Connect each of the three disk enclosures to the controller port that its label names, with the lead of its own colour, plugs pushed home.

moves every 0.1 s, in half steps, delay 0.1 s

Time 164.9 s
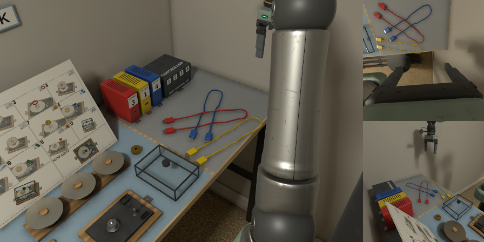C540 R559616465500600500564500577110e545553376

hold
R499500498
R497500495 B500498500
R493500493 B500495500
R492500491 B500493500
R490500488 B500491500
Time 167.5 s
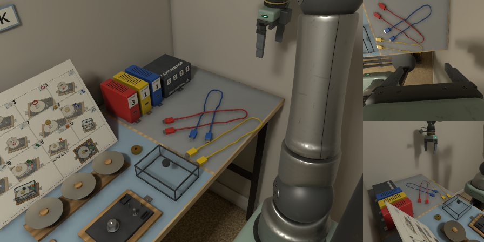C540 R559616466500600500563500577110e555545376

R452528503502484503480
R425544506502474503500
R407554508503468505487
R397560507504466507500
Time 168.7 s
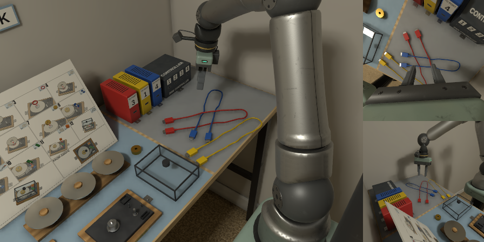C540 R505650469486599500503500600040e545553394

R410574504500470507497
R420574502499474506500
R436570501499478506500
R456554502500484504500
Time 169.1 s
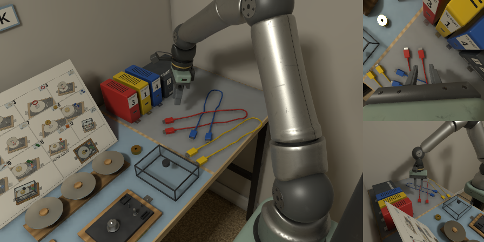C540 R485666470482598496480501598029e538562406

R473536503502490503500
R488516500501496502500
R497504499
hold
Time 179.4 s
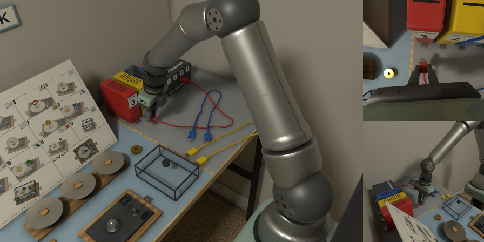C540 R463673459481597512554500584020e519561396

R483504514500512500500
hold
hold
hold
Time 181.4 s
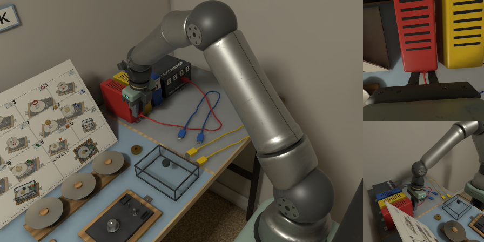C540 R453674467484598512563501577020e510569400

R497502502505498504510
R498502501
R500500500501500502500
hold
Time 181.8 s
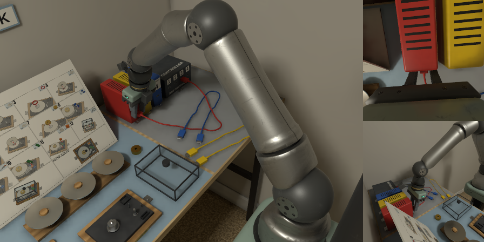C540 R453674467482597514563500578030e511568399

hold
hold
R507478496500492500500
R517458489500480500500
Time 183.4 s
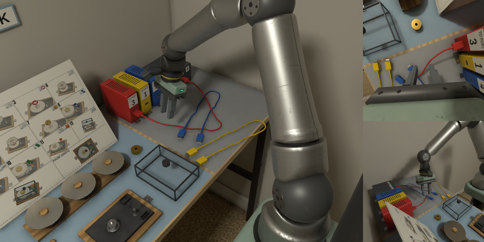C540 R480666453484598486435500576030e538560403

R542512480500438500500
R539514482500446500500
R530512488500460500500
R519510493500474500500
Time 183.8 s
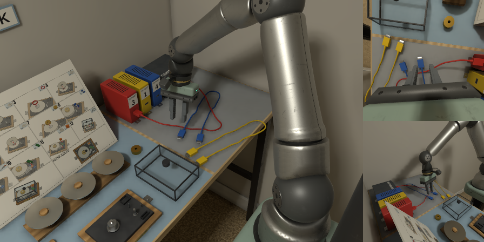C540 R489668449491598481409500541030e543559404

R509506496500488500500
hold
hold
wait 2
R500520500500502500500
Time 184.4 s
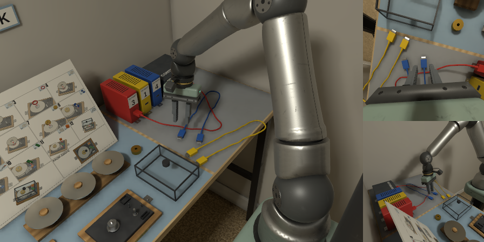C540 R491670448493598480406500534030e544560404

R502540499
R502548499499504498500
R502544499
R500538500
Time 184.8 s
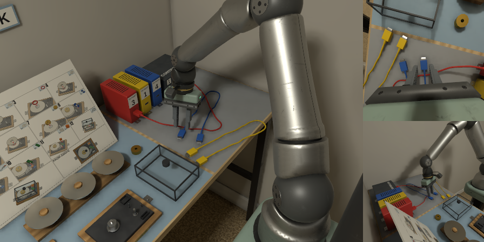C540 R491676448493598480406500535030e543562408

R500530500
R500516500
hold
hold
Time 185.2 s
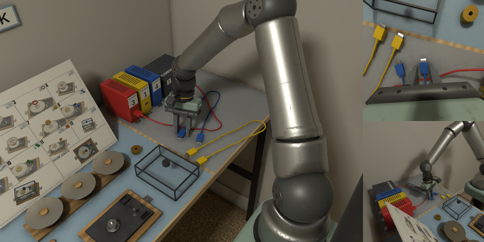C540 R491683448493598480407501536030e542565411

R500498500500500500470
hold
R500500500
hold
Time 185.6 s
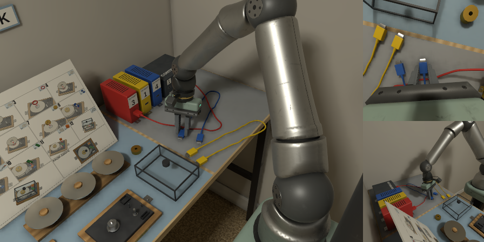C540 R491683448493598480407500536020e542565411

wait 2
R502474503500510500500
R502448511500524500500
R509440532498542501500
R515446557497556502500
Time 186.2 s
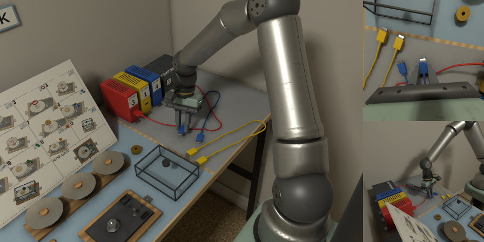C540 R492677449491598481410500544020e543562408

R522462579497564502500
R524480589498566501500
R529494596499568503500
R530500598499568503500
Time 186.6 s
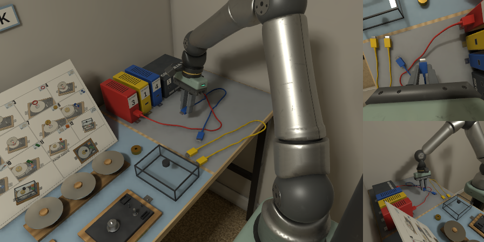C540 R496669465482597485439501579020e545562408

R529502600499568503500
R529502600499566503500
R531500599500566504500
R532502601502568503500
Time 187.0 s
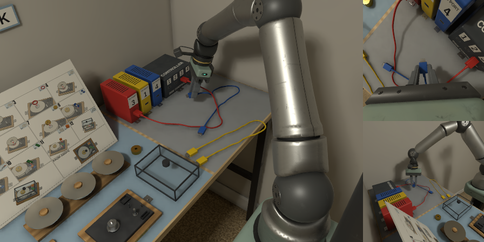C540 R502668486475597495487501599020e546568415

R529502600501568502500
R525504598501566502500
R513512589502560503500
R498520575503552501500
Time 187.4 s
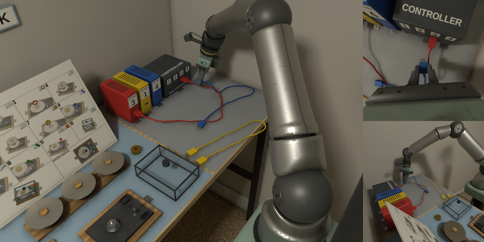C540 R509669508474596509537501593020e544576423

R485524550502536499500
R480520527503522501500
R489512512501510502500
R495504503500502500500
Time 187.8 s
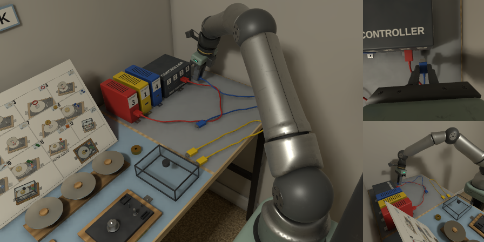C540 R507673520477596518563501578020e538584428

hold
hold
hold
R491500508
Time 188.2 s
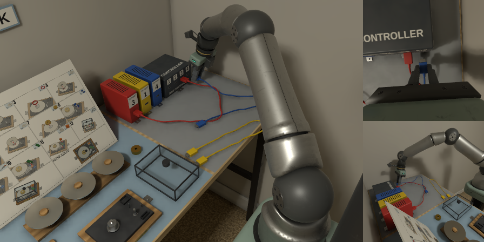C540 R506674521477596518563501577020e537585428

R482500516
R481502515
R486500511
R488500510
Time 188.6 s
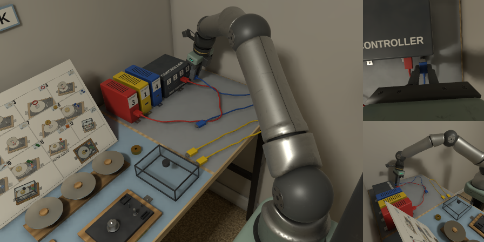C540 R503674523477596518563501577020e536588430

R488500510
R485500510
R483500514
R481502515
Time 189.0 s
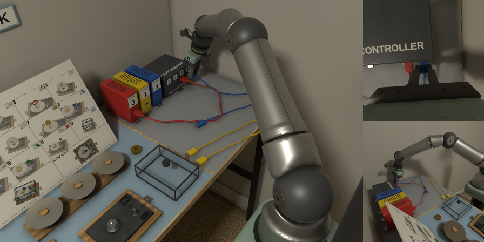C540 R502674525478596517563501577020e534591431

R479502519
hold
hold
R491502508
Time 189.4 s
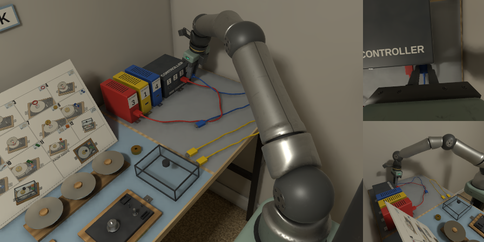C540 R501674525479596516563501577020e533593432

R497502502505500504510
R498502501
R502502499
hold
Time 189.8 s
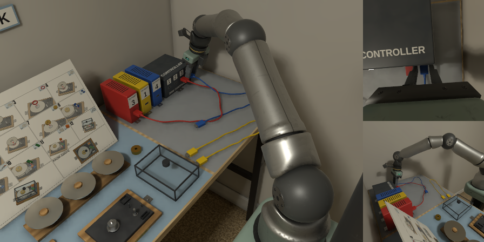C540 R500674525477596517563501577030e534592431

hold
hold
R505478492500496500500
R509460477500486500500
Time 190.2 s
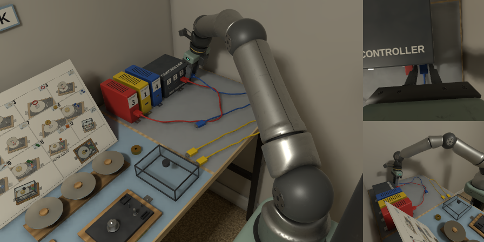C540 R500674526477596518563501577030e534591431

R512460442499468498500
R512476409498450497500
R509486389500438496500
R509494385500434496500
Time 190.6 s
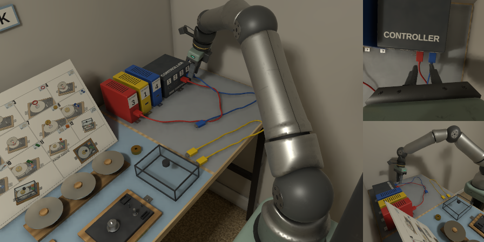C540 R503667514475596512544501590030e539580424

R509498382497434495500
R512498383498434494500
R512502385500436496500
R513506387500436496500
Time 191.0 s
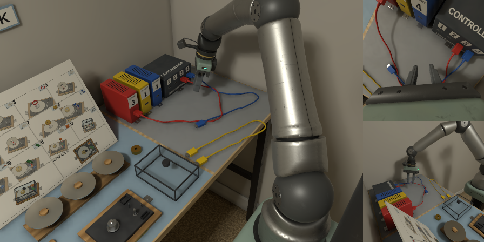C540 R505666488476597499496500600030e546566413

R512512397500442496500
R509516411500450496500
R508514435501462497500
R506510458499476498500
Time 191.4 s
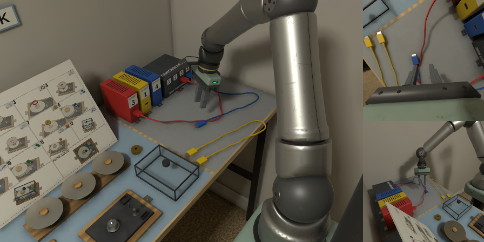C540 R507668466481598491454500589030e549559404

R504506481500488500500
R500504496500496500500
R500500500
hold
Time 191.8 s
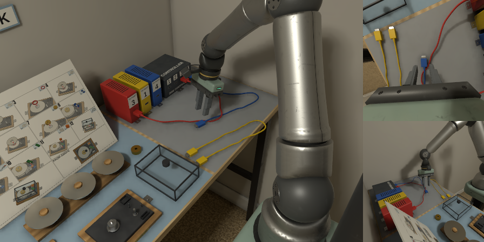C540 R508669460483598489444500583030e550557402

hold
R497520499500502500500
R499538498
R499544498500502500500
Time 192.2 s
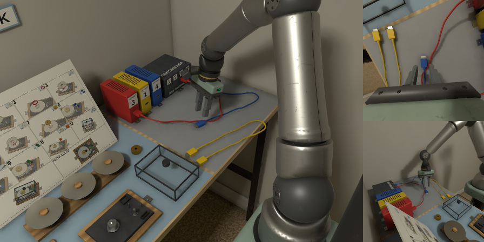C540 R508672460483598489445500583030e550558403

R499542498500502500500
R499536498
R500528500
R500514500
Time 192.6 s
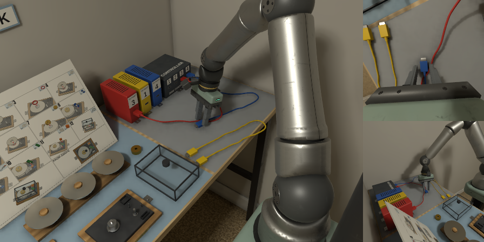C540 R508681460483598489446500584030e549561408

R500504500
hold
R500500500500500500470
hold
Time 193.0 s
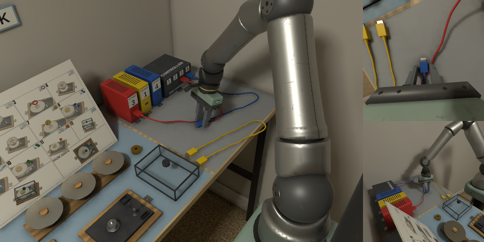C540 R508682460483598489446500584030e549562409

hold
hold
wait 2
R497474507498514501500
R493450514498530501500
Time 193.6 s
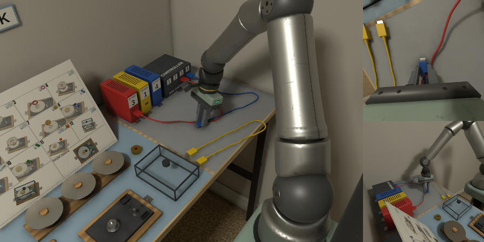C540 R508681460482598489447500585020e549562409

R476450525498548501500
R456464538499562503500
R443480549499570503500
R437494550499572503500
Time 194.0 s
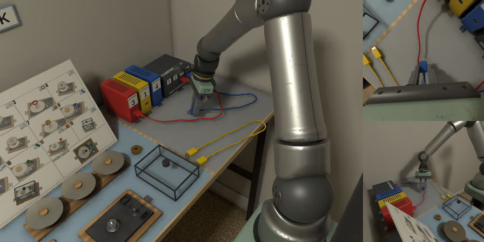C540 R501672467478597496484500599020e546559404

R435502551500572504500
R437502550502570503500
R439504549502566503500
R442506547501560502500
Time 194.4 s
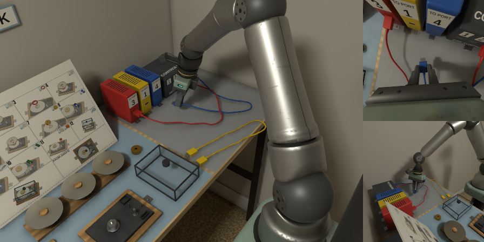C540 R487672478477597509537500593020e535563406

R456506538501544502500
R468506528503528501500
R484502515
R495502503500504500500
